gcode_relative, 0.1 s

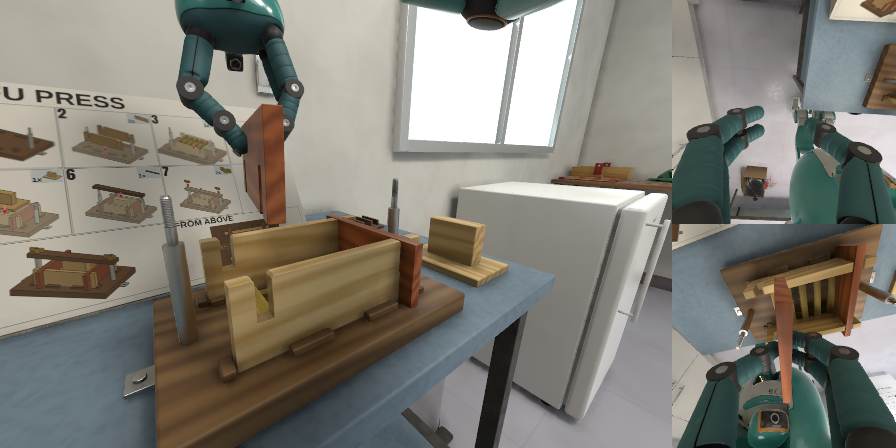R 424 -140 194, -27 1 -96, -20 -98 4, 5, tips 0 -11 144, 12 11 146, -12 11 146. L 375 243 274, 0 0 -100, 0 -100 0, 44, tips 0 31 146, 12 -30 147, -12 -30 147. Base. Head -36 15. Camera 177 -55 179, 78 -57 -26, -59 -81 0

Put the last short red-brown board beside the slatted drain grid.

T1 G91 G1 X0.0 Y4.8 Z-11.0 A0.0 B-0.1 C2.1 S0.0
T2 G91 G1 X0.0 Y0.0 Z0.0 A0.0 B0.0 C0.0 S44.5
